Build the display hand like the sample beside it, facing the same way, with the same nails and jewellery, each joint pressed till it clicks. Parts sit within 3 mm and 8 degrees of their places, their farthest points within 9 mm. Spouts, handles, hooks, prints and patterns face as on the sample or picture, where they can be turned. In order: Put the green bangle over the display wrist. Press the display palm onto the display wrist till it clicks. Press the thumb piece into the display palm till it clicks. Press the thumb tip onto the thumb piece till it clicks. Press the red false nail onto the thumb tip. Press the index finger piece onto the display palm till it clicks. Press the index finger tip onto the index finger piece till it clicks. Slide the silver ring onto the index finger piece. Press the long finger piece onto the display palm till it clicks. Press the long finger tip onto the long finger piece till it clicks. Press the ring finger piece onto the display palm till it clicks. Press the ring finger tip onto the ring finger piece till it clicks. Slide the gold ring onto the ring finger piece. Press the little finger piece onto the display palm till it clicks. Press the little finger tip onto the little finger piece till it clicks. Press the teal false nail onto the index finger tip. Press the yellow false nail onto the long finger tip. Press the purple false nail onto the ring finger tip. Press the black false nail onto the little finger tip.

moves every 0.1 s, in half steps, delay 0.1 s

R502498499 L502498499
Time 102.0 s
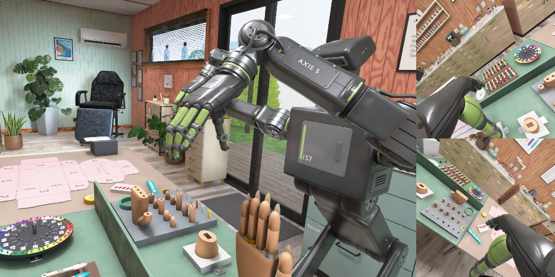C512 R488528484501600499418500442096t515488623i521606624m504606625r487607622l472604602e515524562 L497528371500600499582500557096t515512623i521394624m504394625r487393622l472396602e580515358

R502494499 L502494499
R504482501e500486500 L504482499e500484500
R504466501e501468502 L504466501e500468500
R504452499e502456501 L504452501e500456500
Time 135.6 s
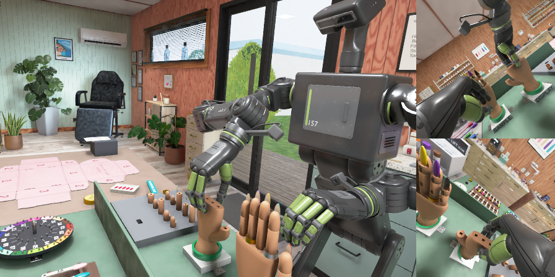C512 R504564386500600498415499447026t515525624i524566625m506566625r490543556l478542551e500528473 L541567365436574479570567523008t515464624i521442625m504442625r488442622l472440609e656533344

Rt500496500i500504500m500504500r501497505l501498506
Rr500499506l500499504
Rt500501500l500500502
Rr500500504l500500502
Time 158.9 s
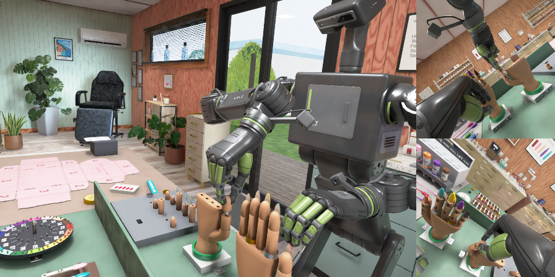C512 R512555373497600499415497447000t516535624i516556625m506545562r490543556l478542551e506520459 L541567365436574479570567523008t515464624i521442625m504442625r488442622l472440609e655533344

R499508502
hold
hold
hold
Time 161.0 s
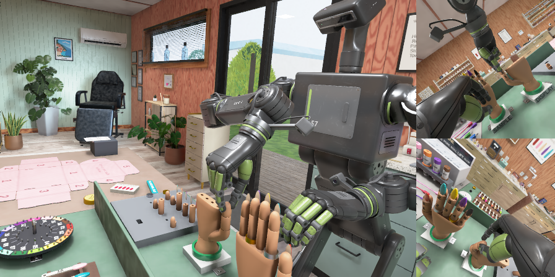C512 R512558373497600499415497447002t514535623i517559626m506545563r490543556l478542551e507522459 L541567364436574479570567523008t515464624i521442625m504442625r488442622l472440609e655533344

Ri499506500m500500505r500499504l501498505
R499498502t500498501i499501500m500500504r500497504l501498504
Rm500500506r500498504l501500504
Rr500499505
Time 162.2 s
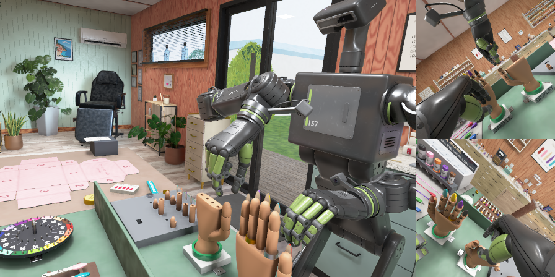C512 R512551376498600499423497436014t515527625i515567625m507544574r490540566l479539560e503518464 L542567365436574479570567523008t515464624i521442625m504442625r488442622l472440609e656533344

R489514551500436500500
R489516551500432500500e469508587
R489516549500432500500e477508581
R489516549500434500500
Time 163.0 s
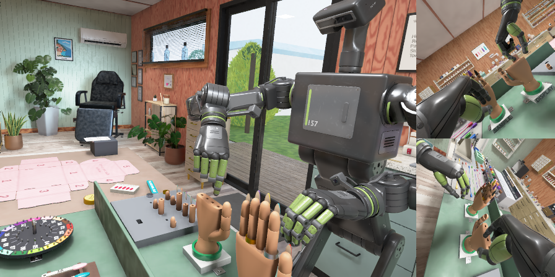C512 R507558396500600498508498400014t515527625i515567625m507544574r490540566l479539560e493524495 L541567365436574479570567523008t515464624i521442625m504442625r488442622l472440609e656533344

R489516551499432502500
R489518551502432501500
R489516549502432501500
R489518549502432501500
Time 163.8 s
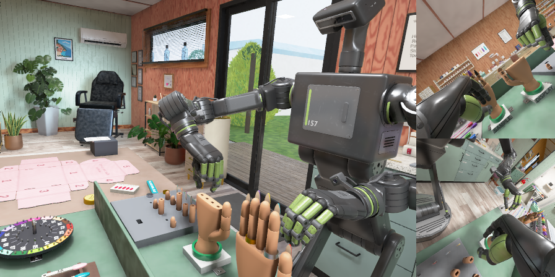C512 R502566416501600499588499453014t515527625i515567625m507544574r490540566l479539560e493528498 L541567365436574479570567523008t515464624i521442625m504442625r488442622l472440609e656533344

R489518549501432502500e499490479
R489516549501430502500
R490514547501434502500e499486487
R493516544502440501500e496476491
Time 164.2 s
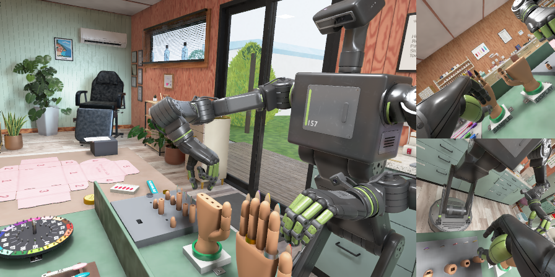C512 R499570427500600499600500502014t515527625i515567625m507544574r490540566l479539560e493527494 L541567365436574479570567523008t515464624i521442625m504442625r488442622l472440609e656533344

R492522537502450501500e496474493
R494534531500460500500e497482497
R496546522500474500500e499488498
R497552512499486502500
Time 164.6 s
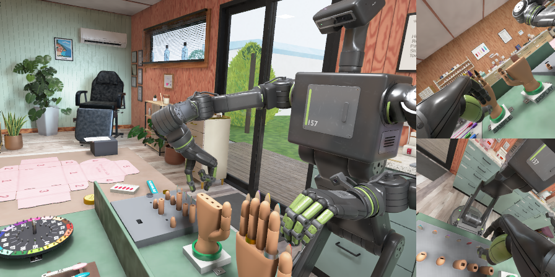C512 R498575434501600500592500539014t515527625i515567625m507544574r490540566l479539560e493522493 L541567365436574479570567523008t515464624i521442625m504442625r488442622l472440609e656533344

R499548504
R502536501
R502518501500500500500
hold
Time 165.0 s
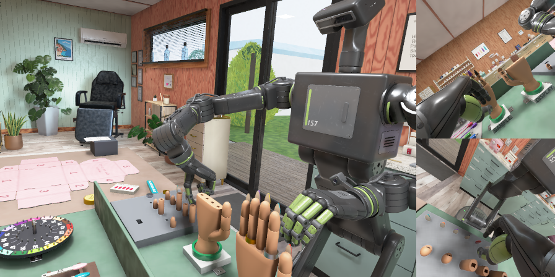C512 R497585436500600500589500545014t515527625i515567625m507544574r490540566l479539560e493524492 L541567365436574479570567523008t515464624i521442625m504442625r488442622l472440609e656533344

hold
hold
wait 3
R497498505t500506500i500496500
R494498507
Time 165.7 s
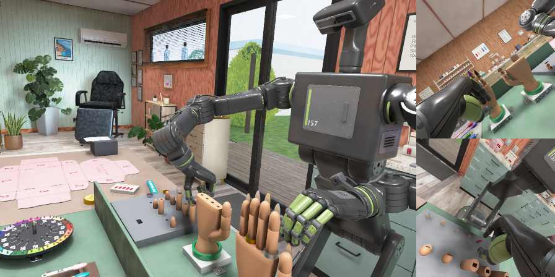C512 R497586435500600500589500545014t515527625i515567625m507544574r490540566l479539560e493525492 L541567365436574479570567523008t515464624i521442625m504442625r488442622l472440609e656533344

R494498507i500495500
R499498504t501503499i501497499
Rt501509497i501491497m500500498r500500498l500501498
Rt500503499i500498499m500500499r500501500l500500499
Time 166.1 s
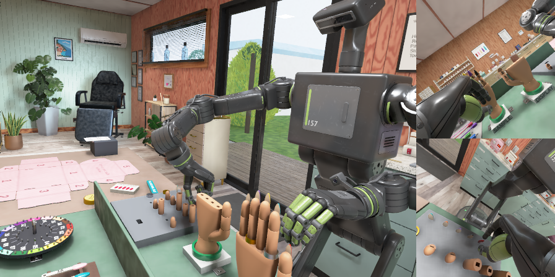C512 R496586436500600500589500545005t515533624i515562625m507544574r490540566l479539560e493525492 L541567365436574479570567523008t515464624i521442625m504442625r488442622l472440609e656533344

Rt500506499i500495499m500500498r500500499l500500499
Rt501509498i501492498m500500497r500500497l501500497
R502500501t501511497i502490497r500500497
Rt499491502i499507502m500500502r500500502l500500502
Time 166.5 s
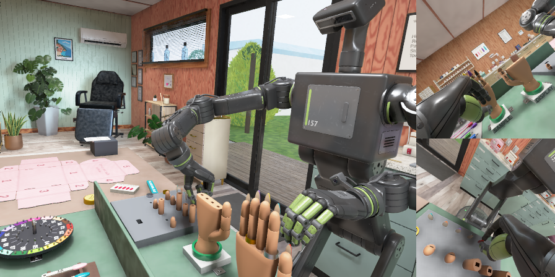C512 R496586436500600500589500545000t516540623i516555623m507544572r490540564l478539558e493525492 L541567365436574479570567523008t515464624i521442625m504442625r488442622l472440609e656533344

Rt499489502i498509503m500499503r500500502l500500503
Rt499488502i498509503m500500502r500500502l500500502
Rt500496501i500502501m500500501r500500501l500500501
Rt500501500
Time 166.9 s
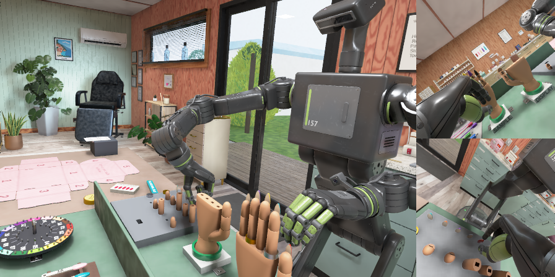C512 R496586436500600500589500545007t515531624i515563626m507543573r490540565l479539559e493525492 L541567365436574479570567523008t515464624i521442625m504442625r488442622l472440609e656533344

Rt500508500i501492500
hold
Rt500506500i500492499
Rt501505500i501493499
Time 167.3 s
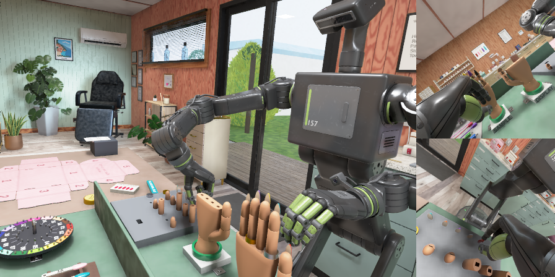C512 R496586436500600500589500545000t515536625i516557627m507544574r490540566l478539560e493525492 L541567365436574479570567523008t515464624i521442625m504442625r488442622l472440609e656533344

R501492502t500505499
R501478502t500502499
R502466499500504500500t501506497i501493497m500500499r500500499l501500499
R503458495500512500500t501510496i502489495m500500497r500500497l501500497
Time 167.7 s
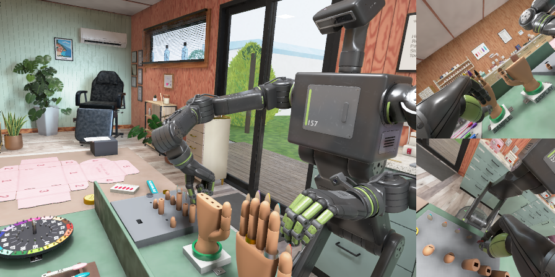C512 R496585436500600500589500545000t515539625i517553626m507544574r490540566l478539560e493524493 L541567365436574479570567523008t515464624i521442625m504442625r488442622l472440609e656533344

R506460487501524498500t501512496i502489495
R508468479501536496500i502490496m500500497r500500497l501500497e498488501
R510476470501548496500m500500497r500500497l501501497e498490501
R510476463501558496500t501510497m500500497
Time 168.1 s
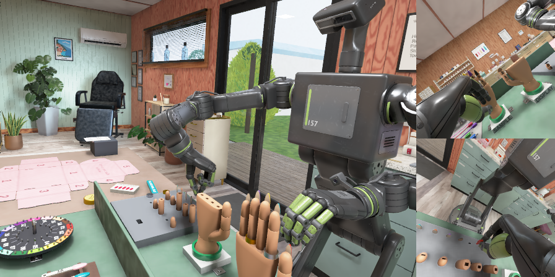C512 R498577433501600500596499529000t515540624i517552625m507544571r490540563l479539557e492522493 L541567365436574479570567523008t515464624i521442625m504442625r488442622l472440609e656533344

R513474460499566496500m500500497r500500497l500500498
R513472458499568496500m500500497l500500498
R515472458497566495500m500500497r500501497l500500498
R513472460497568495500e496494530
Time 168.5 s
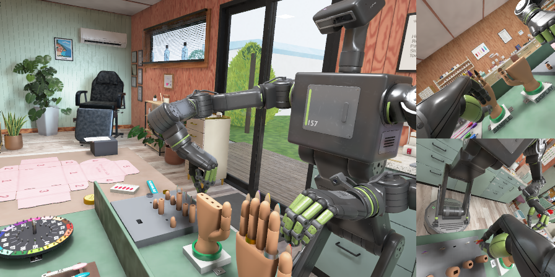C512 R500572424504600500599496484000t515541624i517552625m507544567r490540559l479540553e492521496 L541567365436574479570567523008t515464624i521442625m504442625r488442622l472440609e656533344

R515472460497568495500m500500497l500501499e496490532
R515470460495566495500m500501498r499501499l500501499e496488530
R515472458495566495500
R515470458495568495500
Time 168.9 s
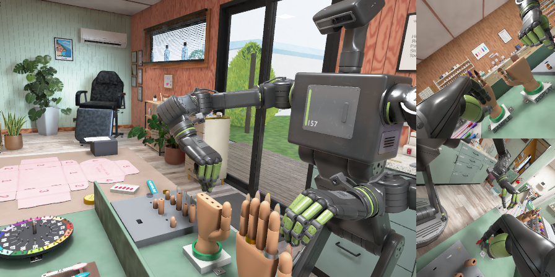C512 R503566415506600496578493438000t515541624i517552625m507544563r490541557l479541552e491520503 L541567365436574479570567523008t515464624i521442625m504442625r488442622l472440609e656533344

R515472460495568497500r500501499l500501499
R515472460495568497500
R517472461495566497500
R519472460495564497500
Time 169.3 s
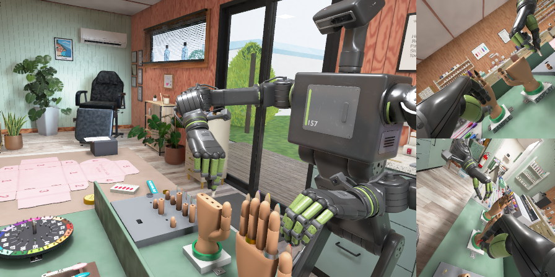C512 R506561405505599491539490408000t515541624i517552625m507545563r490542556l478542551e491515507 L541567365436574479570567523008t515464624i521442625m504442625r488442622l472440609e656533344

R519472460495564497500
R517472459494566498500
R517472459496568499500
R516472457494568498500
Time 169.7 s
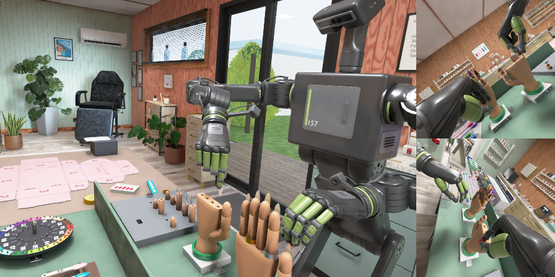C512 R509555396500599486492486401000t515541624i517552625m507545563r490542556l478542551e490509501 L541567365436574479570567523008t515464624i521442625m504442625r488442622l472440609e656533344

R514470456494568500500
R516472457496568501500
R516472457495568503500
R515472458495568503500e541478393
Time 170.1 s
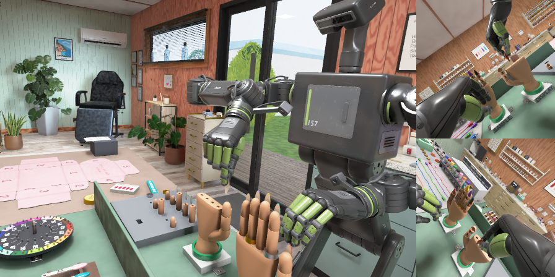C512 R512550386493599485446483417000t515541624i517552625m507545563r490542556l478542551e493509484 L541567365436574479570567523008t515464624i521442625m504442625r488442622l472440609e656533344

R512476462498562501500
R510480470498550501500
R507496481499536502500
R504514491499522502500
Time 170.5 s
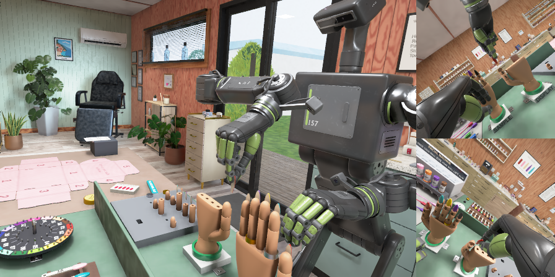C512 R515545378485598487416480449000t515541624i517552625m507545563r490542556l478542551e502505463 L542567364436574479570567523008t515464624i521442625m504442625r488442622l472440609e656533344

R503528497499510502500
R502528501
R499518502t502509497r500501500
hold
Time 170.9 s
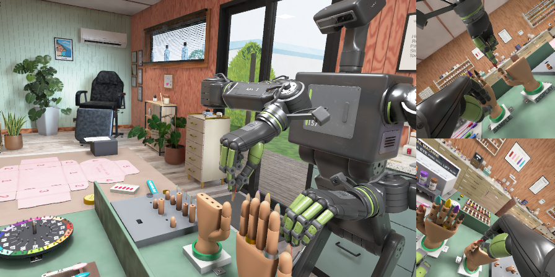C512 R515549376482598489412479458000t515541624i517552625m507545563r490542556l478542551e505508459 L541567365436574479570567523008t515464624i521442625m504442625r488442622l472440609e655533344

R501500502
hold
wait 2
R495502505501500498500
R491504504501502496500
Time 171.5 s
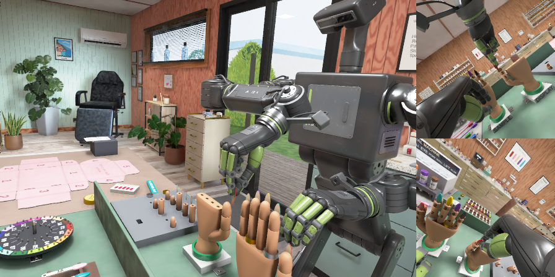C512 R515551376482598489412479458000t516541624i517552625m507545563r490543556l478542551e505509459 L541567365436574479570567523008t515464624i521442625m504442625r488442622l472440609e655533344

R491506504
R495506505501500498500
hold
R499498504
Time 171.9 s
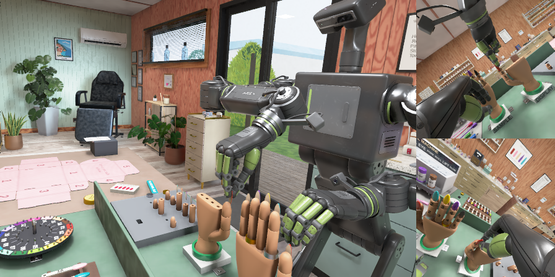C512 R513552376484598490411481458000t516541624i517552625m507545563r490543556l478542551e504510459 L541567365436574479570567523008t515464624i521442625m504442625r488442622l472440609e655533344

Rt501506498i500493498
Rt501503499i500496499m500500501r500500501l500500501
Rm500500502r500499502l501499502
Ri501495498
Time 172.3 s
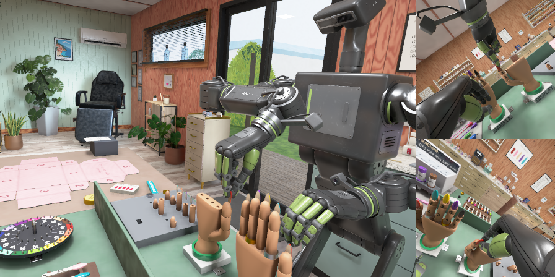C512 R513552376484598490411481458000t516540624i516553626m507545563r490543556l478542551e504510460 L541567365436574479570567523008t515464624i521442625m504442625r488442622l472440609e655533344

Rm500499502r500499502l501499502
hold
hold
hold
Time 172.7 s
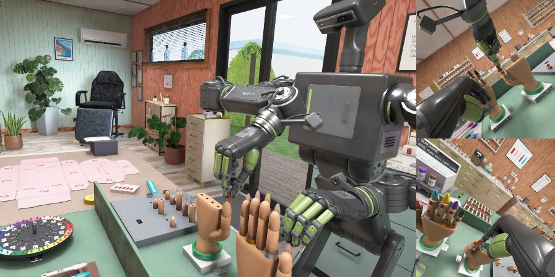C512 R513552376484598490411481458000t516540624i517552625m507544566r490542559l479540554e504510460 L541567365436574479570567523008t515464624i521442625m504442625r488442622l472440609e655533344

R501500502502500501500
hold
R499502502
R499504502
R501506502
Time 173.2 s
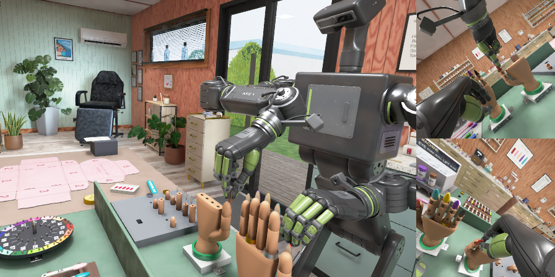C512 R513553376484598491411481458000t516540624i517552625m507544566r490542559l479540554e505510459 L541567365436574479570567523008t515464624i521442625m504442625r488442622l472440609e655533344

R501504502
hold
Rt501505498i501494498
Rt501506498i501493498r500500499
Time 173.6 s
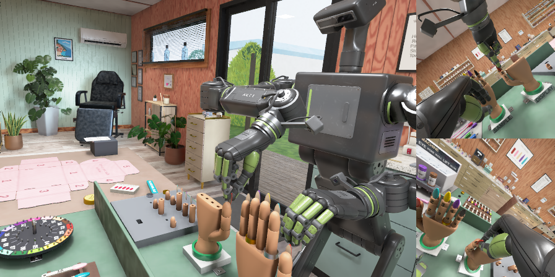C512 R513554376484598491411481458000t515540624i517552625m507544566r490542559l479540554e505510459 L542567365436574479570567523008t515464624i521442625m504442625r488442622l472440609e655533344

Rt502509497i502490496m500501499l500501499
R501502502499500502500t503515494i503484493
R501500502499500504500t503519492i503481491m500501498r500501498l500501499
R501500502497500505500t503520492i502480491l500500499
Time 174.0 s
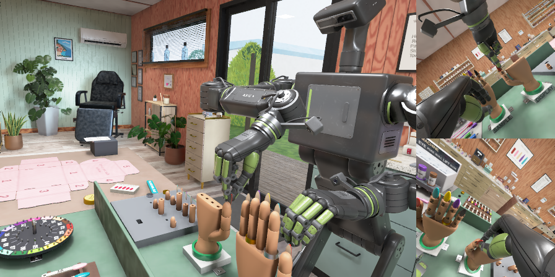C512 R513554376483598491411481458000t516540624i518551625m507545565r490542558l478541553e505510459 L541567365436574479570567523008t515464624i521442625m504442625r488442622l472440609e655533344

R501498502496500507500i501480490m500500498l500500499
R501498504497500505500r499501499
R501498504497500505500t504519492
R499500504497502505500
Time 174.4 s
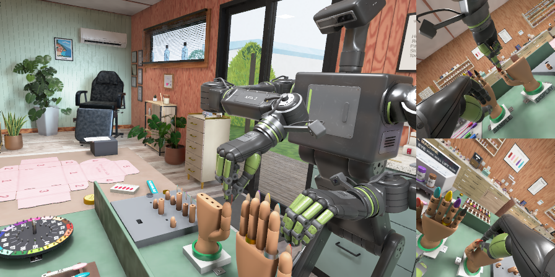C512 R513554376479597488412476458000t515541624i517551625m507545563r490543557l478541552e505511459 L541567365436574479570567523008t515464624i521442625m504442625r488442622l472440609e655533344

R499500502497502505500e503494495
R499498502497500505500
R499498502494500507500t505521491r500500499l500500499
R499500504494500507500
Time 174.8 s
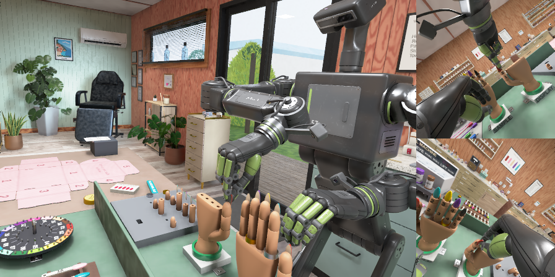C512 R513554376476596486413472460000t515541624i517551625m507545563r489543557l478541552e505510459 L542566365436574479570567523008t515464624i521442625m504442625r488442622l472440609e656533344

R501500504497500505500
R499500502497500505500
R499498502497500505500
R499498502497502505500
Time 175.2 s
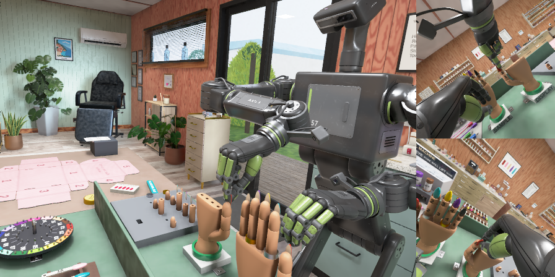C512 R513554376471594483414467461000t515541624i517551625m507545563r490543556l478541551e505510459 L541567365436574479570567523008t515464624i521442625m504442625r488442622l472440609e655533344

R499500502497502505500
R501500502496500507500
R501500502496500507500
R499500502497500505500
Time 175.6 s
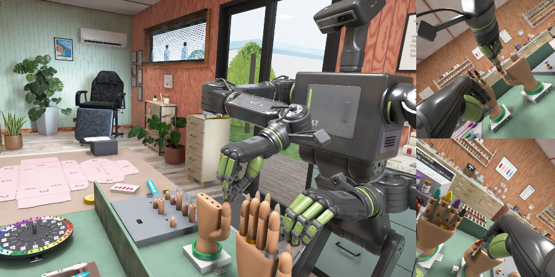C512 R513554376467593481416462462000t515541624i517551625m507545563r490543556l478541551e505511458 L541567365436574479570567523008t515464624i521442625m504442625r488442622l472440609e655533344

R499500502497500505500
R499500502495500505500
R499500502495502505500
R497504503497502505500
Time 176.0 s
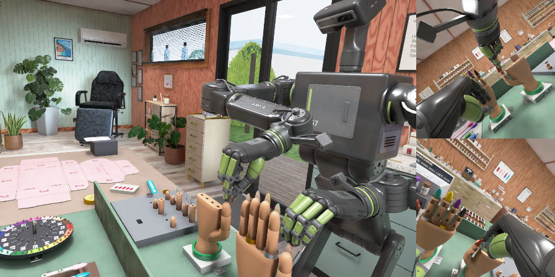C512 R513554376464591478417458463000t514541623i517551625m507545563r490543556l478541551e506511458 L541567365436574479570567523008t515464624i521442625m504442625r488442622l472440609e655533344

R499510504
R499518502499500502500t506520492
R499522502
R499522504
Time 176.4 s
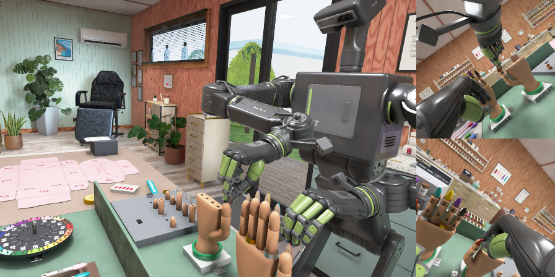C512 R513555376461589477418455464000t514542623i517552625m507545563r490543556l478541551e506512458 L542566365436574479570567523008t515464624i521442625m504442625r488442622l472440609e655533344

Rt503518492i504478489
hold
hold
R499508502t502509497i502488496
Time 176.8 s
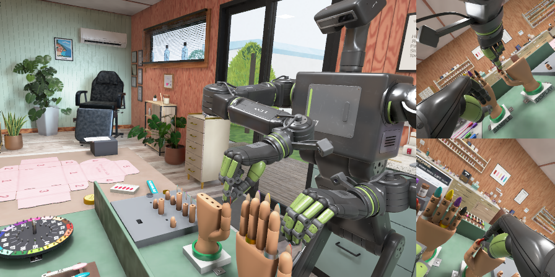C512 R513555376461589476418454465000t514543623i516553625m507545563r490543556l478541551e506513458 L542566365436574479570567523008t515464624i521442625m504442625r488442622l472440609e655533344

R501500502t501500500i501500500
R499498502t500498500i500502500e501492498
Rt501496500i500504500
Rt501493500i499507500m500500502r500499502l500499501
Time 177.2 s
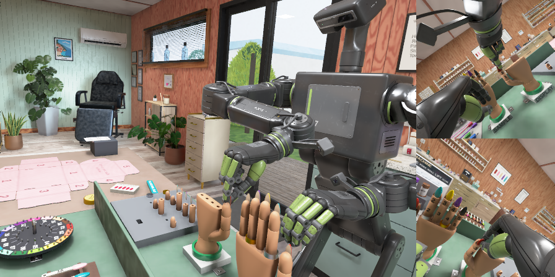C512 R513555376461589477418455464000t514541623i517554626m507545563r490543556l478541551e506512458 L541567365436574479570567523008t515464624i521442625m504442625r488442622l472440609e655533344

Rt502491501i499508500m500497504r501497503l501498505
Ri499507500m500499507r500499505l501499504
Rt500497501i499502500m500500504r500499503l501498504
R501496502t500494500i499505500m500500502r500501505l501499504
